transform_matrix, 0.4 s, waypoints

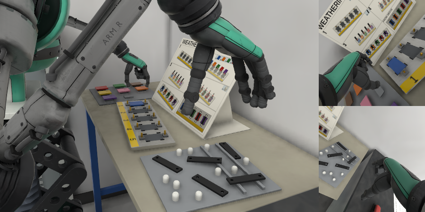R 321 -433 265, 0 0 -100, 100 0 0, 96, tips 15 -12 123, 21 106 124, 4 106 125, -13 107 122, -28 104 102. L 451 312 80, 2 4 -100, -91 42 0, 42, tips 15 -7 124, 15 -86 125, 6 -43 74, -10 -40 66, -22 -39 60. Base. Camera 65 -768 413, 39 85 -35, 91 -41 0
right matrix: 0.000 1.000 -0.001 0.321 1.000 0.000 0.000 -0.433 0.000 -0.001 -1.000 0.265; gripper: 0.096; thumb: 0.015 -0.012 0.123; index: 0.021 0.106 0.124; middle: 0.004 0.106 0.125; ring: -0.013 0.107 0.122; little: -0.028 0.104 0.102
left matrix: -0.424 -0.906 0.019 0.451 -0.905 0.424 0.037 0.312 -0.042 -0.001 -0.999 0.080; gripper: 0.042; thumb: 0.015 -0.007 0.124; index: 0.015 -0.086 0.125; middle: 0.006 -0.043 0.074; ring: -0.010 -0.040 0.066; little: -0.022 -0.039 0.060
base: 0.000 0.000 0.000

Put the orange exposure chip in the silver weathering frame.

right matrix: 0.000 1.000 0.000 0.321 1.000 0.000 0.000 -0.434 0.000 0.000 -1.000 0.265
left matrix: 0.009 -1.000 0.001 0.464 -0.999 -0.009 0.032 0.342 -0.032 -0.001 -0.999 0.079; thumb: 0.015 -0.008 0.124; little: -0.021 -0.039 0.060
